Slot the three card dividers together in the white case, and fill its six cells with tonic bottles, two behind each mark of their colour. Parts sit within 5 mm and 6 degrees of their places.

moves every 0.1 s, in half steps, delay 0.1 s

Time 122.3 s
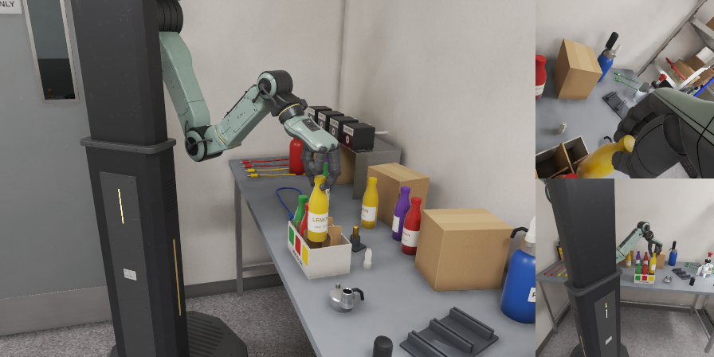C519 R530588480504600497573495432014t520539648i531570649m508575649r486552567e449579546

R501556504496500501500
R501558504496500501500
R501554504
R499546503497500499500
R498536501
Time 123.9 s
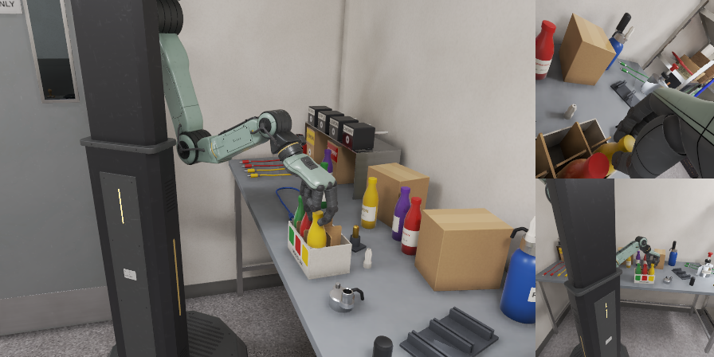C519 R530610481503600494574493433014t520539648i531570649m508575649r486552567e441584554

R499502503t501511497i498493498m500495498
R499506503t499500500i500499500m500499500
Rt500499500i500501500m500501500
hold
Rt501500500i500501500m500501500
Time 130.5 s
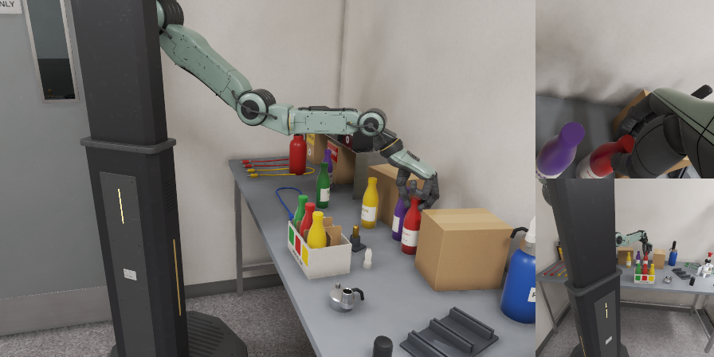C519 R603612507505600498592494462016t520537648i531572649m509572650r486549571e490552547

hold
R500472500r500502498
R497448499
R492436498500502500500t501519494i498491497m499489495
R479436497t502522493i498490497m499488495
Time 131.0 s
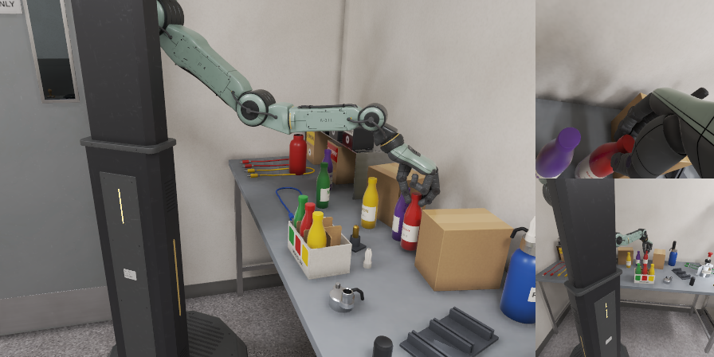C519 R603607507505600498592494462016t520537648i531572649m509571650r486552567e489552547

R462436494500506500500t502524492i498489496m499487494
R450436493500508500500
R437434492501510502500
R426430490501514502500
R416432486501516502500
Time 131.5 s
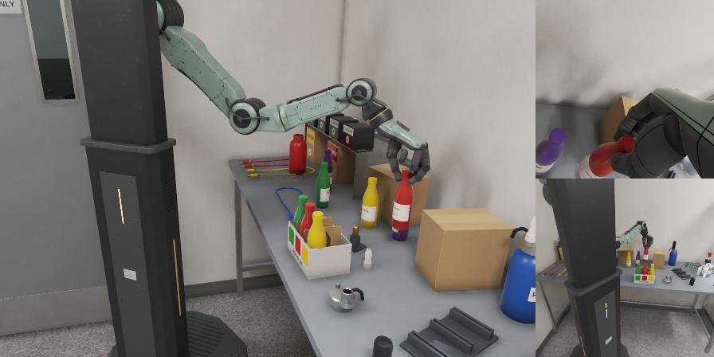C519 R589588505505600498589494455015t520537648i531571649m509571650r486552567e481561548

R411438485501516502500
R406446486501516502500
R402452486499518503500
R399460486499516503500
R398472484501516502500
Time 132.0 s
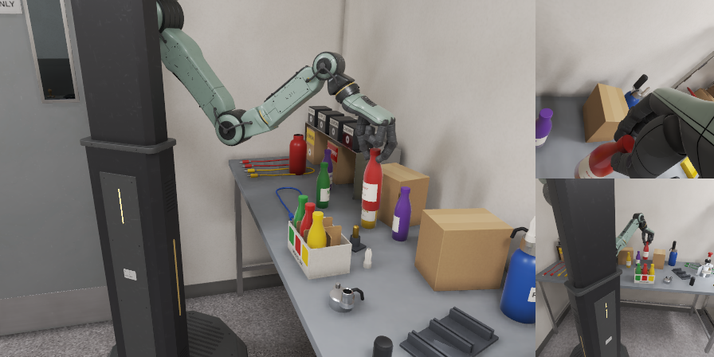C519 R564573502505600496580493441015t520537648i531571649m509571650r486552567e470570548

R400494483501514502500
R406522486502512503500
R428540490502508503500
R462544494499504503500
R489532498
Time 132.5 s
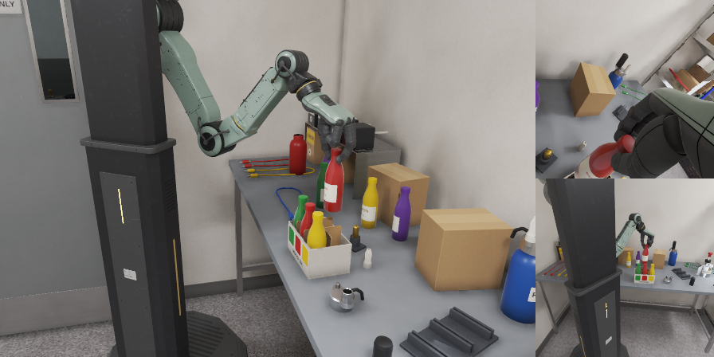C519 R541576498505600497574494433015t520537648i531571649m509571650r486552567e458577550

R497514499
hold
hold
hold
R499504498
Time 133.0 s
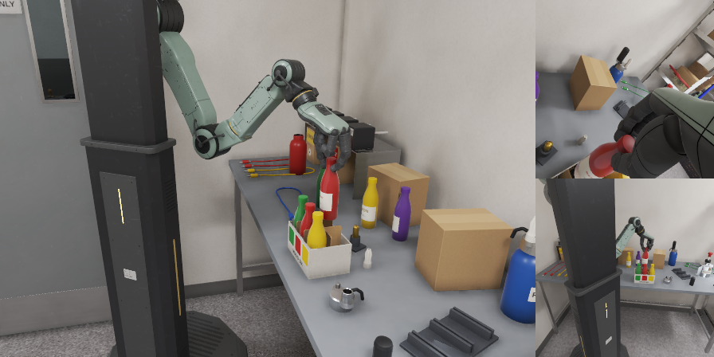C519 R540580498504600496574495432015t520537648i531571649m509571650r486552567e455579552

R501514494
R499522496
R499526498
R498534501
R498542501
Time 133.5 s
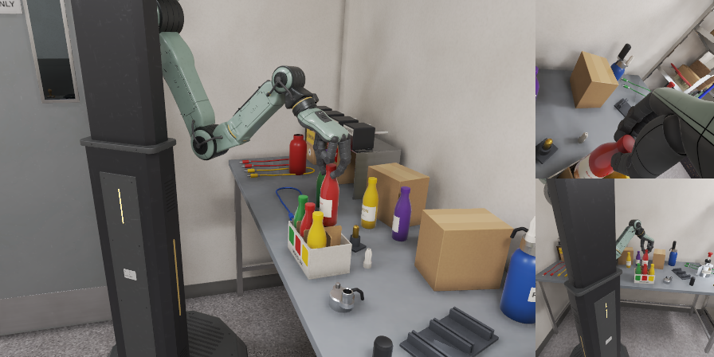C519 R540585497504600496574495433015t520537648i531571649m509571650r486552567e453580553

R499552503497500499500
R502558503
R502558506498500501500
R501554504497500502500
R499546503
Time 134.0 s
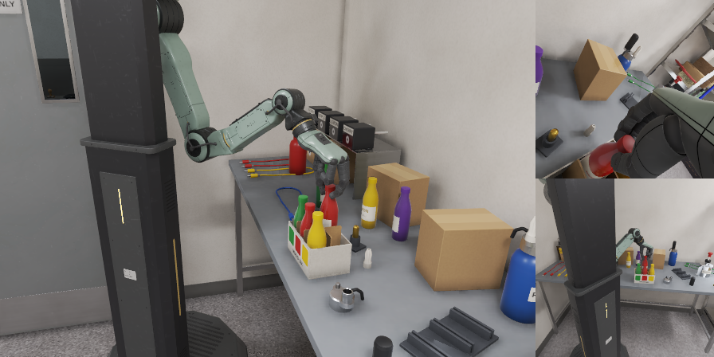C519 R540601498503600495574494433015t520537648i531571649m509571650r486552567e447583557

R500536500
R498524501
R498514501
hold
hold
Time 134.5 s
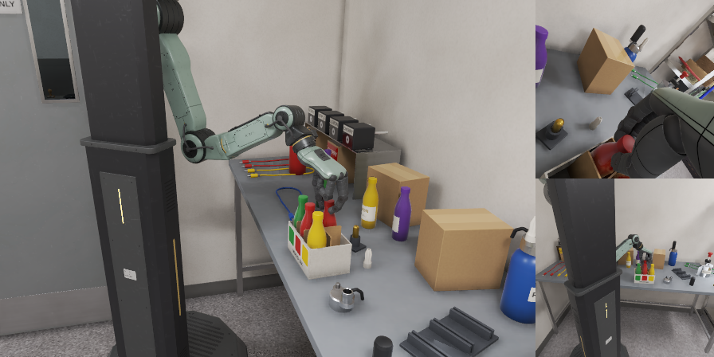C519 R540611498502600494574494433015t520537648i531571649m509571650r486552567e444585559

R500496500
hold
R500500500t502518494i498492497m499490495
R500502500t501506498i499497499m500496498
R500504500t500499500i500501500m500501500
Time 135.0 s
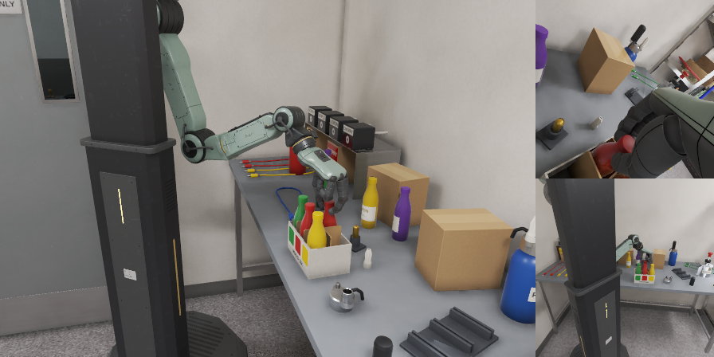C519 R540611498503600494574494433015t520537648i531571649m509571650r486552567e444585559

hold
R500500500i500501500m500501500
Rt500499500m500501500
Rt500497500i500503500m500503500
Rt500493500i500508500m500509500r500498503
Rt500491500i500511500m500512499r500497507
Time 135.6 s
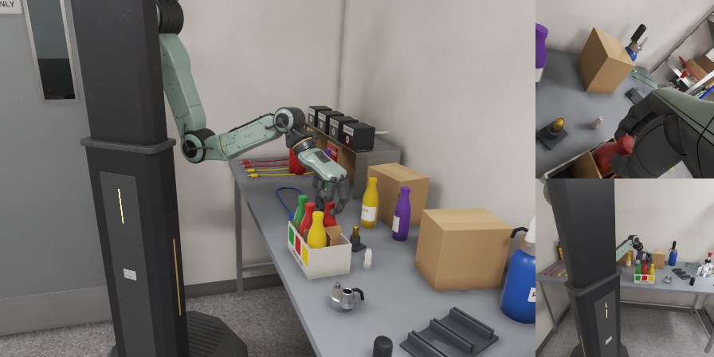C519 R541611497503600494574494433021t520534648i531574650m509574650r486552567e444585559

Rt500495500m500509499r500497509
R500482500t500499500m500504500r500499507
R500458500r500500505
R504446507r500500503
R511446517r500500502
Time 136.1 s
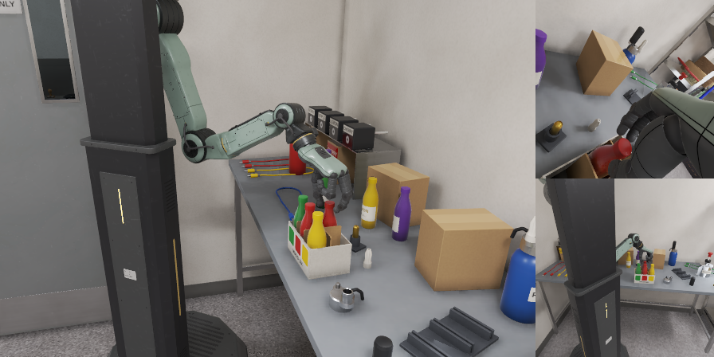C519 R541605498503600494574494433039t520527648i531585650m509585650r486549578e446584558

R532448537500496500500
R551452558502494499500
R561470573503494501500
R565488579503492501500
R566502581502490499500
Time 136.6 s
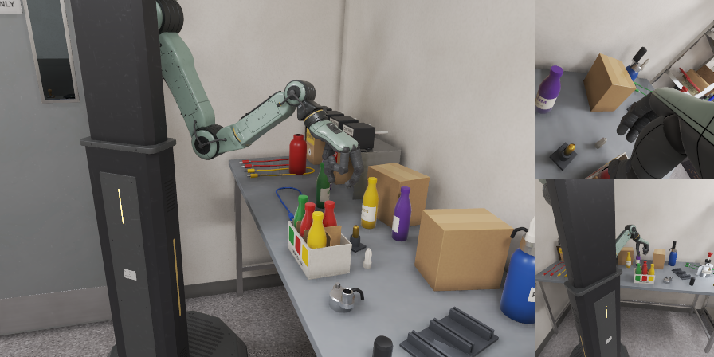C519 R553594512503600495577494436038t520527648i531585650m509585650r486549579e456580560

R564512582502490499500
R564516582502490499500
R564518582502492499500
R563520580502492499500
R562522579502492499500
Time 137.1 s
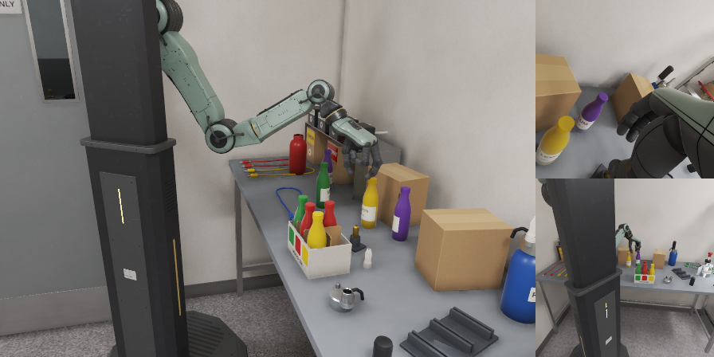C519 R571598535504600496582495443038t520527648i531585650m509585650r486549579e466576567

R553518568502494499500
R538516554
R521510532501498497500
hold
hold
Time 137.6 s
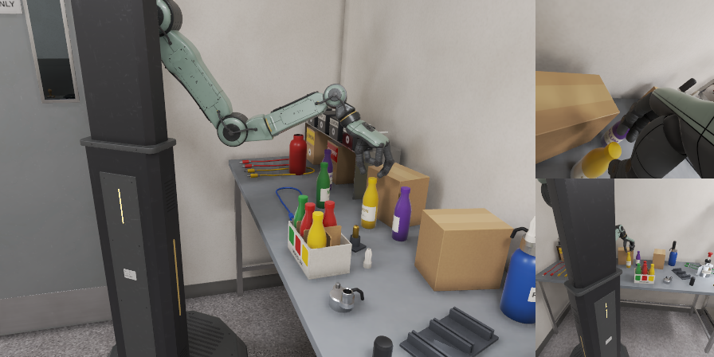C519 R582602549504600497584495446038t520527649i531585650m509585650r486549579e471574571

hold
hold
R502514499t500502500i500499500m499497500
R502530499t500504500i500496500m499495500
R500538500t500504500m500495500
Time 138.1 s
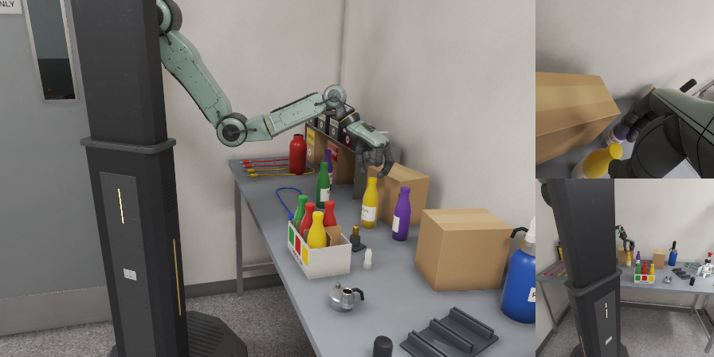C519 R582603549504600497584495446038t520528648i531585650m508585650r486549579e470574571

R502536499t500504500i500496500m500495500
R502528499t500504500i500496500m500495500
R500518500i500496500m500495500
Rt500503500i500496500m500494500
Rt499504500i500496500m500495500
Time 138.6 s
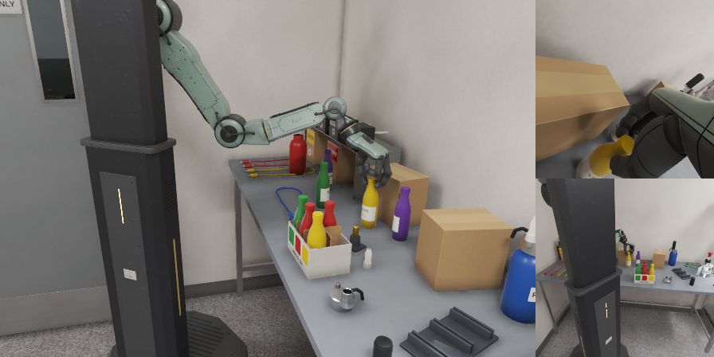C519 R582612549504600497584495446023t520534649i531578650m508576650r486549579e468575571

Ri500496500m500499499
R500500500t500501500i500496500m500500499
Rt500499500i500498500
Rt501509498i499497499m500494498r500500499
Rt502517495i498494498m500491497r500500496
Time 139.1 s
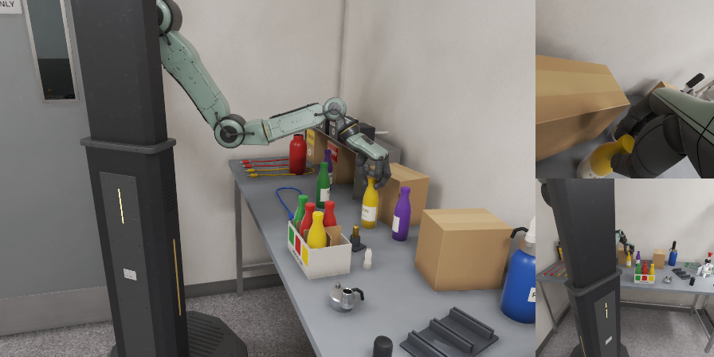C519 R582612549504600497584495446019t519536649i531574650m508574650r486549579e468575571

Rt502519495i498493498m499491497
Rm499491497r500500496
Rt501516495i499492497r500500497
R498496501r500501497
R500474500r500501497
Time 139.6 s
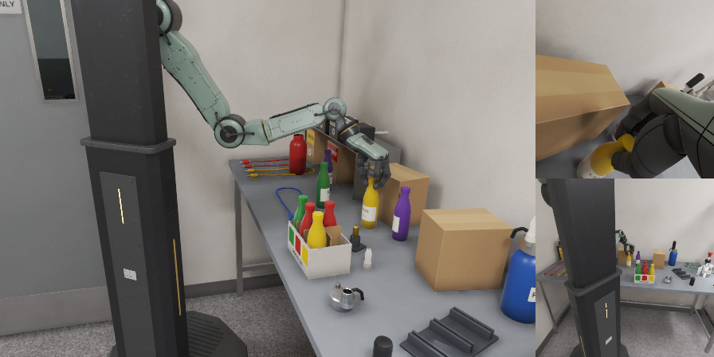C519 R582612549504600497584495446015t520539648i530574650m508573650r486549574e468575571

R500450500t501518494m500490496r500501497
R497440492t502520493i498491497m500489495r500501497
R489442481t502523492i498489497m500488495r500501497
R479438458500502500500t502523492
R472432437i498488496r500501498
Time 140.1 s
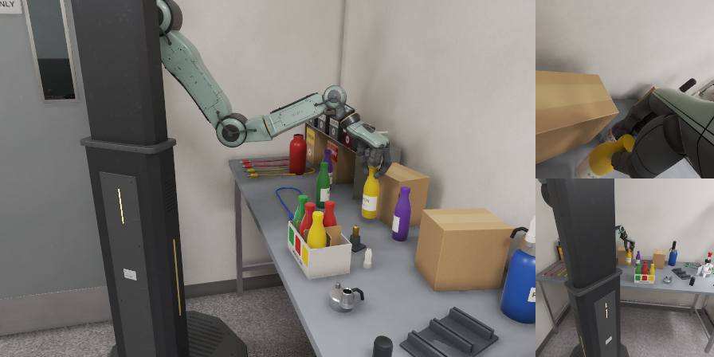C519 R581601547505600497584495446015t520539648i530573650m508573650r486550569e470574570

R466430424499502498500
R461432420499504498500
R460436419501504497500
R459440417499504498500
R458448415
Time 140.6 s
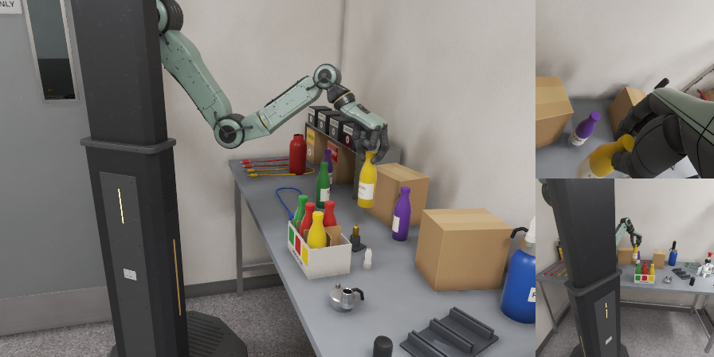C519 R572583527506600497582493444015t520539648i530573650m508572650r486551567e470573561

R457456411500504500500
R453460409501504502500
R452464410499504503500
R446474411499504503500
R441488415499504503500
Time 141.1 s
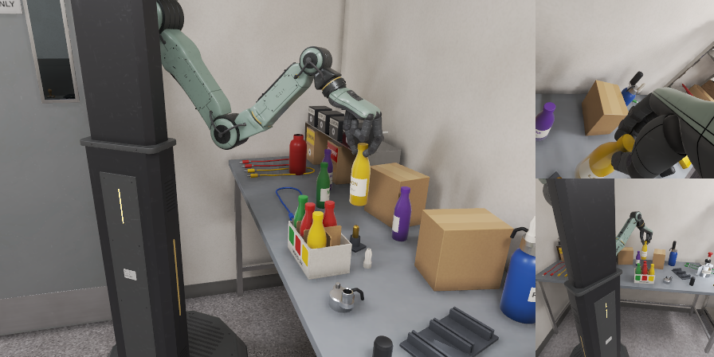C519 R558571499506600496580493441015t520539648i530573650m508572650r486551567e469570546

R437512427501504502500
R438536443501502502500
R459544467
R482538488
R496524501
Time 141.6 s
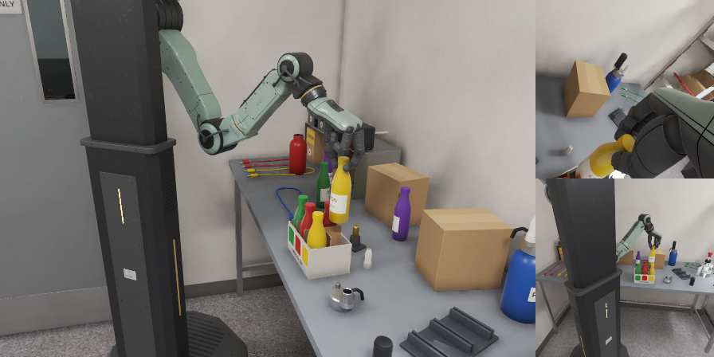C519 R544577484504600497579495439015t520539648i530573650m508572650r486551567e460573542

hold
hold
hold
R499504496
R501512494
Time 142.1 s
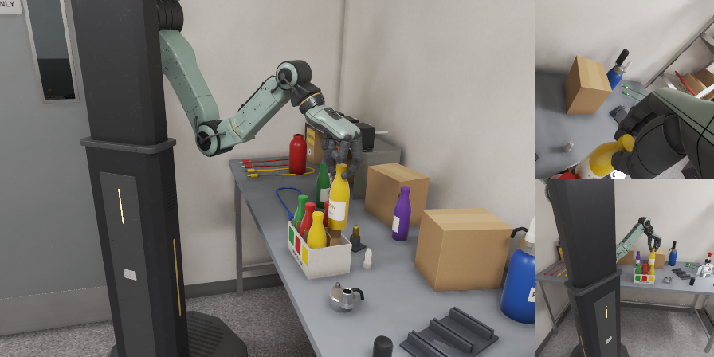C519 R544580484504600497579495439015t520539648i530573650m508572650r486551567e459574543

R499522496
R499528498
R498536501
R498542504
R499550506497500499500
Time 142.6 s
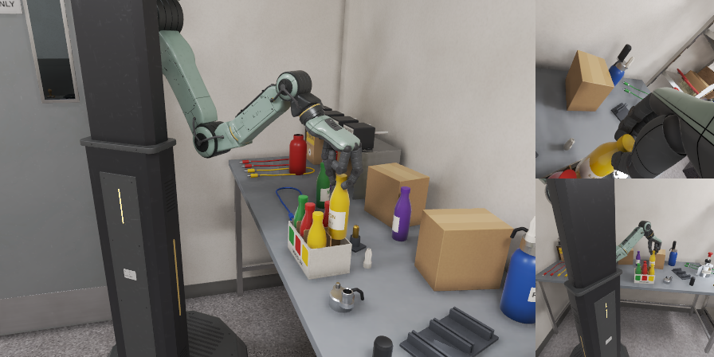C519 R544588483504600497579495439015t520539648i530573650m508572650r486551567e456576544

R499556506494500499500
R499558506
R498554504497502499500
R497546502t501523492i499489496
R498536501499500498500
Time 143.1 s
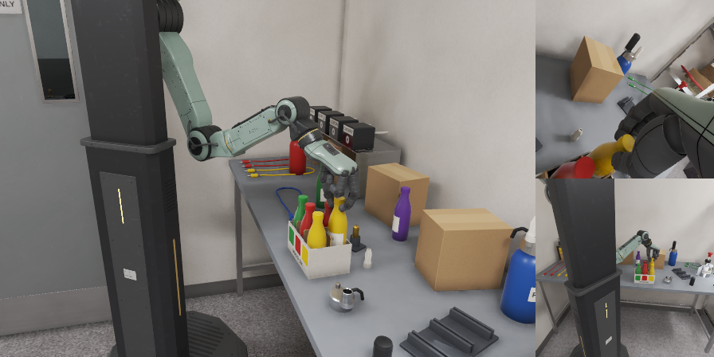C519 R544604484504600494579493439015t520539648i530573650m508572650r486551567e451580550

R498524501
R500512500
R500504500
hold
hold
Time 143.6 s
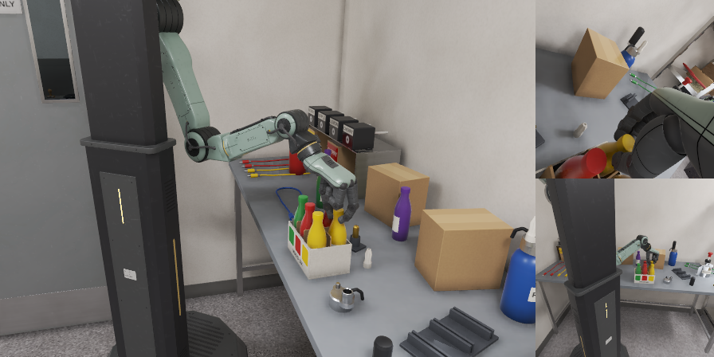C519 R544610484505600494579493439015t519539648i532572649m509573650r486551567e449581551

hold
R498502501t501512496i499495498m499493497
R498506501t501500500i500499500m500499500
Rt500499500i500501500m500501500
hold
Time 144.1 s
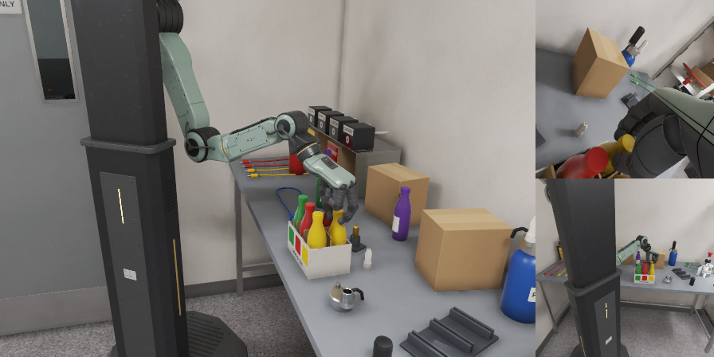C519 R544611484505600494579492439016t519538648i532573650m508573650r486551567e448581551

Rt499500500i500501500m500501500
R500502500t500499500i500501500m500501500
Rt500495500i500505500m500505500r500500501
Rt500492500i499510500m500511499r500498506
Rt500492500i499511500m500512499r500497508
R500486500i499506500m500506499r500497508
R500464500i500501500m500501500r500499506
